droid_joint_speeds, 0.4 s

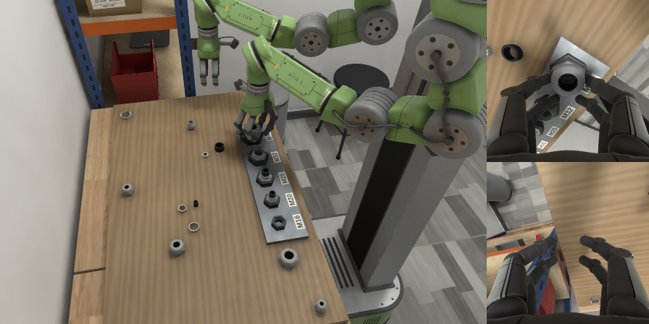R joints 21 -27 85 52 125 141 25, 439 -338 97, 0 0 -100, 19 98 0, 37, tips 19 -26 147, 18 27 146, -18 26 146, -18 -26 147. L joints -49 -27 85 44 46 -129 124, 340 -97 60, 0 0 -100, -88 -48 0, 45, tips 18 30 146, 18 -31 146, -18 -21 144, -18 21 144. Torso joints 773. Base. Camera 547 740 832, -14 -68 -72, -98 19 1

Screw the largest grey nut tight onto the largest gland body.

[0.00, 0.01, 0.00, 0.00, 0.00, 0.00, 0.00, 0.71, 0.000, 0.000, 0.000, 0.000, 0.000, 0.000, 0.000, 0.000, 0.000, 0.000, 0.000, 0.000, 0.04, 0.09, -0.17, 0.11, 0.04, -0.06, -1.00, 0.77, 0.000, -0.017, -0.005, 0.000, 0.013, -0.006, 0.000, 0.013, -0.006, 0.000, -0.013, -0.006, 0.000, 0.000, 0.000, 0.000]
